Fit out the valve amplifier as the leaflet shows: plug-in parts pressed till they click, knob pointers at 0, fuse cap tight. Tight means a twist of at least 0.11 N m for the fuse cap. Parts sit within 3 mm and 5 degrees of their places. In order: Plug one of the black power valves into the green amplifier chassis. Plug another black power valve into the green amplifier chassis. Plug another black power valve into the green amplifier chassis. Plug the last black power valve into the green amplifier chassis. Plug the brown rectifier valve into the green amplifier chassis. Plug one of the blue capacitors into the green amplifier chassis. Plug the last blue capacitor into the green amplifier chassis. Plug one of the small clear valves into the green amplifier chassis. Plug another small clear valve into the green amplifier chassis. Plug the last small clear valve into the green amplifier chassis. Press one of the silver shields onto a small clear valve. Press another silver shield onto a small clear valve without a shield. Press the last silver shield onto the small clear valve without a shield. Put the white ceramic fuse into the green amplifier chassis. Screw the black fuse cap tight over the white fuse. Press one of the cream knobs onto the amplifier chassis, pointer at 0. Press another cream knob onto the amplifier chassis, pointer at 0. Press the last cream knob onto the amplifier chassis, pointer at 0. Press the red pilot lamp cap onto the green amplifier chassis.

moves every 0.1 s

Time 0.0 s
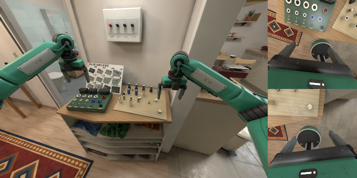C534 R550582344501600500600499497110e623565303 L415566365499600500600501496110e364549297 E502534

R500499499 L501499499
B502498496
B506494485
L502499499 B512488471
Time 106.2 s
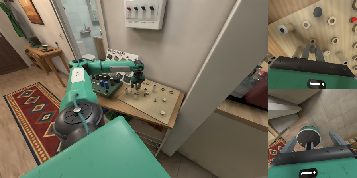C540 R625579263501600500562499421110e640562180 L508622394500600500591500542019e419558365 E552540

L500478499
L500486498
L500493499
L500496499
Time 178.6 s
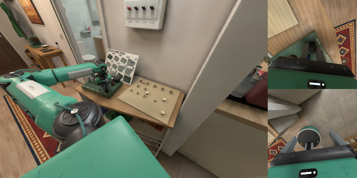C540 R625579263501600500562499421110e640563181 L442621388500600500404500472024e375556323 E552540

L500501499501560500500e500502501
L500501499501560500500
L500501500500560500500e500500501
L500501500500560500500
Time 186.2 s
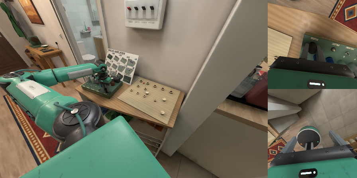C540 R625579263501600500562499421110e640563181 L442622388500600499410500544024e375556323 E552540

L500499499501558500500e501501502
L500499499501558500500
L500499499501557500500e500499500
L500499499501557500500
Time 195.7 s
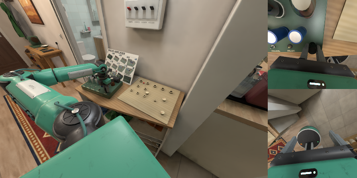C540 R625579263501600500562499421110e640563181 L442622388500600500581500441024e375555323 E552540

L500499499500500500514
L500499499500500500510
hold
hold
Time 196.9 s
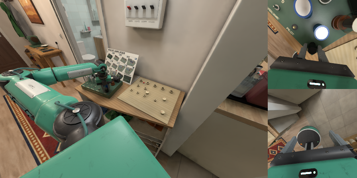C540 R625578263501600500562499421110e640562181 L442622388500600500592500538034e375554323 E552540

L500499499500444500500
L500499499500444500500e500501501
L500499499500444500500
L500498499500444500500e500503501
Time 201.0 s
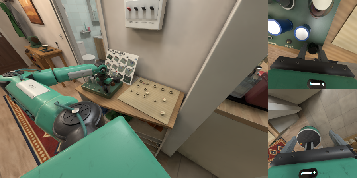C540 R625579263501600500562499421110e640563181 L442623388500600500596500472035e375555323 E552540

L500499499500441500500e501503502
L500498499500440499500
L500498499500440499500e501503502
L499499498500442500500
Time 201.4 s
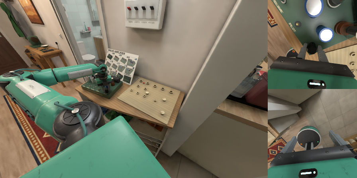C540 R625579263501600500562499421110e640563181 L442623388500600500584500554035e375555323 E552540

L500499499500452500500
L500499499500465500465e501501502
L500499499500481500500
L500499498500493500500
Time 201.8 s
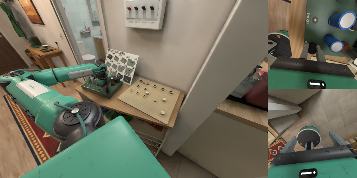C540 R625579263501600500562499421110e640563181 L442623388500600500545500589025e375555323 E552540

hold
L500499499500502499500
L500499499500512500500
L500499499500525500500
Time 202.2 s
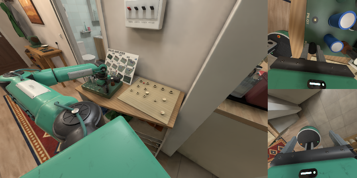C540 R625579263501600500562499421110e640563181 L442623388500600500550500587025e376555323 E552540

L500499499500542500500e501501502
L499499500501555500500
L499499501501561500500e500502501
L500499499500562500500
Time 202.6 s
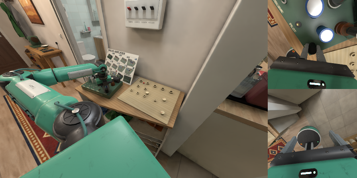C540 R625579263501600500562499421110e640563181 L442623388500600500593500536025e376555323 E552540

L501499497500563500500e500500500
L500499497501560500500
L500499499501549500500
L500499500500537500500e501501503
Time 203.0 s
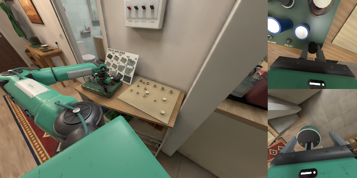C540 R625578263501600500562499421110e640562181 L442622388500600500590500457025e375553323 E552540

L501499501500521500500
hold
hold
hold
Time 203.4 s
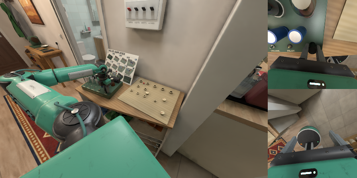C540 R625580263501600500562499421110e640563181 L442623388500600500581500441024e376555324 E552540

L500499500500501500514
L500499500500501500511
hold
L500499498
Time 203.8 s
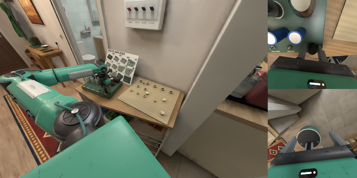C540 R625580263501600500562499421110e640563181 L442623388500600499581500441035e376555324 E552540

hold
hold
hold
hold
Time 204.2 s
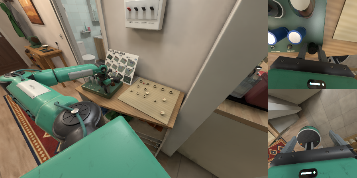C540 R625580263501600500562499421110e640563181 L442623388500600499581500441035e376555323 E552540

L500491499501500499500
L500482499
L500472498
L503469498500499500500
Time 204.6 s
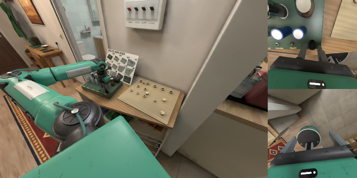C540 R625580263501600500562499421110e640563181 L442615388501600500581500441035e375555322 E552540

L518478496500494500500e506503511
L536491494500488500500
L552499493500479500500
L560499492500472500513
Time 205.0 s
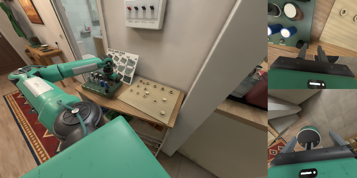C540 R625579263501600500562499421110e640562181 L458611386500600501592500460035e380554330 E552540

L561499491499467500500
L557499491499465499500
L554499491500465499500
L552498491500465499500
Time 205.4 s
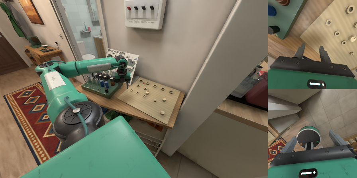C540 R625579263501600500562499421110e640562181 L482611383500600500600500509048e393555346 E552540

L550498492500465499500
L548499493500465500500
L548499492500465500500
L548499492500465499500
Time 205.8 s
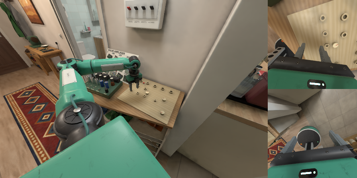C540 R625579263501600500562499421110e640562181 L502611380500600500583500556048e408556359 E552540

L548499492500464499500e542502525
L549500492500465499500e545501524
L550501492500465499500e548500522
L551502492500465500500
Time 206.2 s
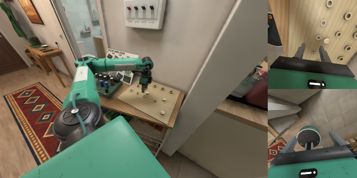C540 R625579263501600500562499421110e640562181 L522612377500600500545500589048e426557369 E552540

L554503492500465500500
L557506492500465499500
L560510491500466499500
L561514491500469499500
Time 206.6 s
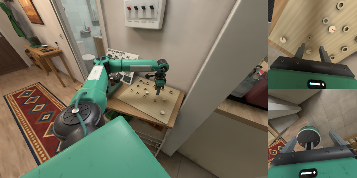C540 R625579263501600500562499421110e640562181 L547615374500600500497500600048e450559375 E552540

L553519491500479500500
L541521493501488500500
L523519496
L508516498
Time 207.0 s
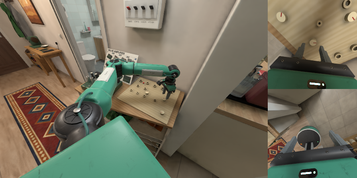C540 R624579263500600500562499421110e639562181 L561624372500600500481500598048e467563375 E552540

L500508500
L499502500
hold
hold
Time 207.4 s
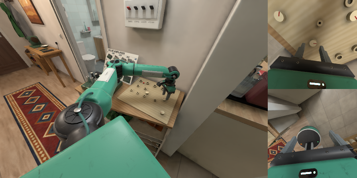C540 R625579263501600500562499421110e640562181 L561625372500600500482500598048e468564375 E552540

L499504499
L498510500
L498517500
L498519501
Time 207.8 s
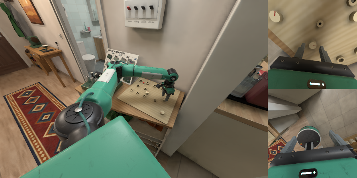C540 R625579263501600500562499421110e640562181 L561630372500600500482500598048e468565375 E552540

L499516500e503505499
L499511500e502501500
L500505499
L499502499
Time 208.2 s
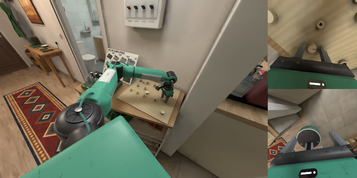C540 R625578263500600500562499421110e640562181 L561634372500600500482500598048e468566375 E552540

L500499499
L499500499500500500460
L500500499500500500460
L500499499500500500460
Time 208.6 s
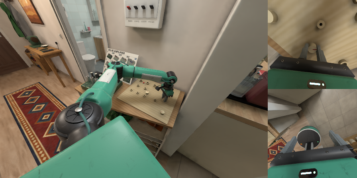C540 R625578263501600500562499421110e640562181 L561635372500600500482500598027e468566375 E552540

hold
L499498499
L499493499
L499485499
L499476499
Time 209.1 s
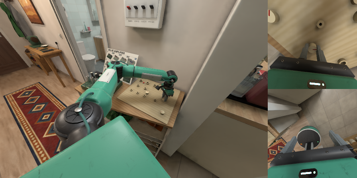C540 R625578263500600500562499421110e640562181 L561632372500600500482500598027e468565375 E552540

L500470499
L500473499
L500481499
L499490499
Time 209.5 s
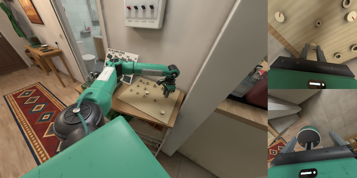C540 R625578263501600500562499421110e640562181 L561622372500600500482500598027e467562376 E552540

hold
hold
L497492499
L493483500
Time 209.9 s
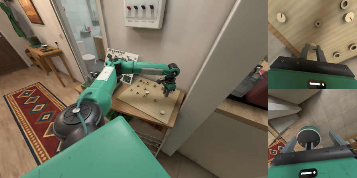C540 R625578263500600500562499421110e640562181 L560619372500600500482500598027e467561376 E552540

L480473504500501500500
L465469507500502500500
L450469511500504500500
L442473513500505500500
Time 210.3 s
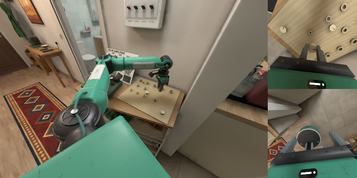C540 R624578263500600500562500421110e640562181 L544607376501600501486499599027e454557375 E552540

L438479514500506500500e443492490
L437483513499507500500
L435486513499508501500
L435488514500509501500
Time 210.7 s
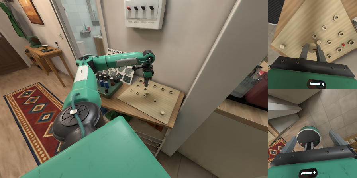C540 R625579263500600500562499421110e640562181 L518602382501600500496500600027e429556370 E552540

L436489514500509501500
L435491514500509501500
L435494514500510501500
L435495514501510500500
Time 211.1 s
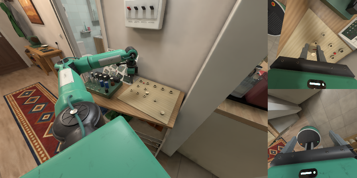C540 R625579263500600500562499421110e640562181 L492599389500600500511500599027e407556358 E552540

L435496514501510500500
L435497513500510501500e463502468
L435498513500510501500e467504468
L435499514500510500500e470504469
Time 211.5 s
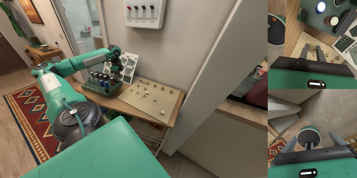C540 R625578263500600500562499421110e640562181 L465598395501600500525500597027e390555344 E552540

L435499514500510500500e473502469
L435499514500510501500e479502470
L435499513501510501500e482501474
L435499513501510501500e484500476
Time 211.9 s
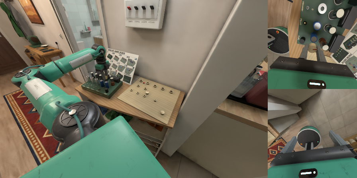C540 R625579263501600500562499421110e640562181 L438598402501600500539500592027e380557331 E552540

L435499513501509501500e488501480
L435499514500508500500e490500483
L435501514500508500500e493500487
L436505514500507501500e495501490
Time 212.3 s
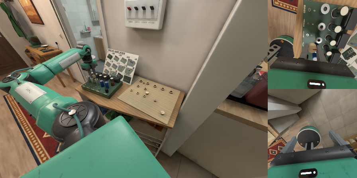C540 R625579263501600500562499421110e640563181 L411599408501600499549500587027e376557323 E552540

L437510513501506501500
L440515513501505501500
L451521510501504501500
L464525507e501504501
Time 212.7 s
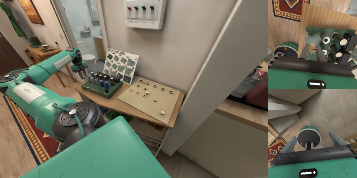C540 R625579263501600500562499421110e641563181 L388607413501600500555500583027e375557321 E552540

L481523504e501506501
L494517501
L500508499
hold
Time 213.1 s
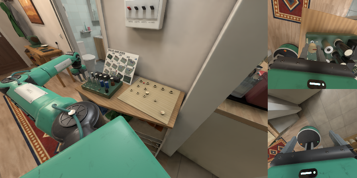C540 R625579263501600500562499421110e640562181 L385613414500600500555500583027e375559321 E552540

hold
hold
L501505499
L501511499500499500500
L500514498
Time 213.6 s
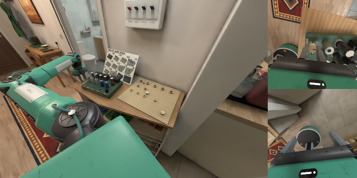C540 R625579263501600500562499421110e640562181 L385616414500600500555500584027e375559321 E552540

L500512498
L500510498
L500508499
L499508499
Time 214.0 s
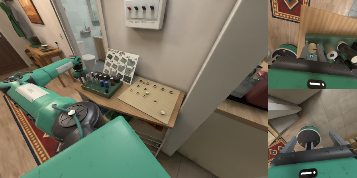C540 R625579263501600500562499421110e640562181 L385621414500600500554500584027e375559321 E552540

L500508499
L500508499e501506501
L500506499
L500504499
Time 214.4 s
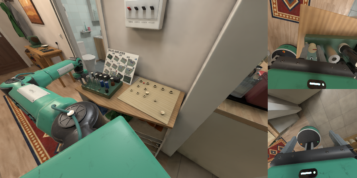C540 R625579263501600500562499421110e640563181 L385624414500600500554500584027e375561322 E552540

hold
hold
L501501499
L501498499
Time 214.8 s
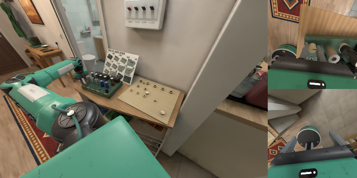C540 R625579263501600500562499421110e640563181 L385624414500600500554500584027e375561322 E552540

hold
L501497499
hold
hold
L501498499
L501499499
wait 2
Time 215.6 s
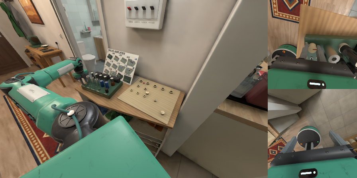C540 R625579263501600500562499421110e641563181 L385624414500600500554500584027e375560322 E552540

L501500499500500499514
L501500499500500499510
L500499499
hold
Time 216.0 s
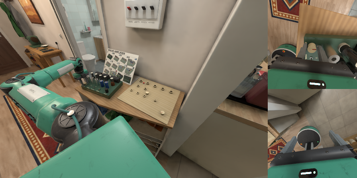C540 R625579263501600500562499421110e640563181 L385624414501600500554500584037e375561322 E552540

L499494498
L499487498
L504479495
L513473489500499501500
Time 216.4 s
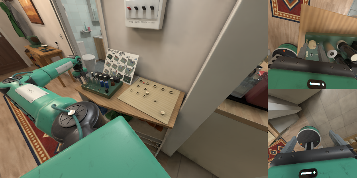C540 R625579263501600500562499421110e641563181 L386618413501600500554500584037e375559321 E552540

L527473480500497500500e494498488
L541479470500493500500e492502482
L551487464500489500511e493502484
L556493462500487500500e495500488
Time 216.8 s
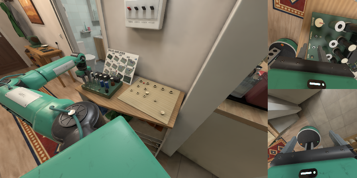C540 R625579263501600500562499421110e641563181 L404611401500600501544500590046e371559314 E552540

L557498462499485499500e497502492
L558499463499484499500e498502496
L559499465500483499500e502500504
L560500465500483499500e503501508
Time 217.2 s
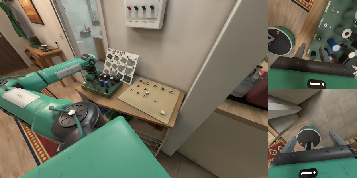C540 R625579263501600500562499421110e640563181 L428610387499600501522499597048e370559312 E552540

L560499467499482499500e505499514
L560500467499481499500e509499522
L562499469499481499500e513499529
L562500469499481499500e518502535
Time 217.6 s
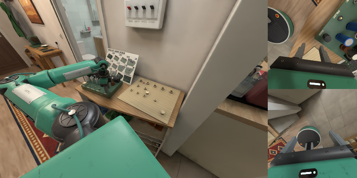C540 R625579263501600500562499421110e640563181 L452610373500600500496500600048e374559320 E552540

L563498471500480499500e523498541
L563500471500480499500e529496546
L563501472499480499500e536496550
L563501473499481499500
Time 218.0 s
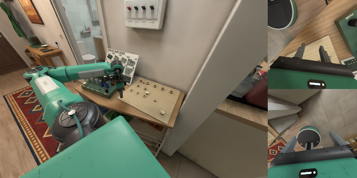C540 R625579263501600500562499421110e640562181 L478611362500600500467500595048e385558338 E552540

L564501475500481499500
L564502475500482499500
L565503476500482499500
L564503478500483500500
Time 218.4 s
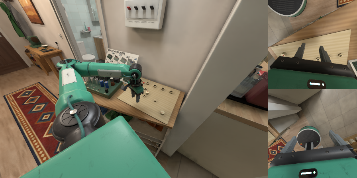C540 R625579263501600500562499421110e640562181 L501612353500600500447500585048e408556359 E552540

Re500500501 L564505479499484500500e574496539
L564506480500485499500
L564508481500486499500
L564511482500488499500
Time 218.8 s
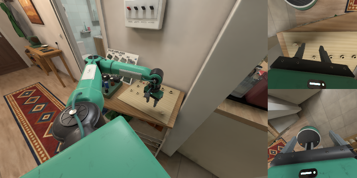C540 R625579263501600500562499421110e640562181 L531616344500600500428500569048e439556373 E552540

L558514485500491499500
L548517488500495499500
L533518493e538505502
L515517497
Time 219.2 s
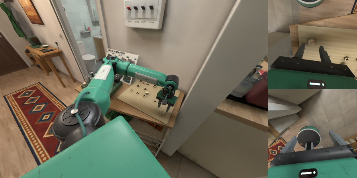C540 R624579263500600500562499421110e639562181 L549623340500600500424500565048e462558376 E552540

L504511499
L499505500
hold
hold
hold
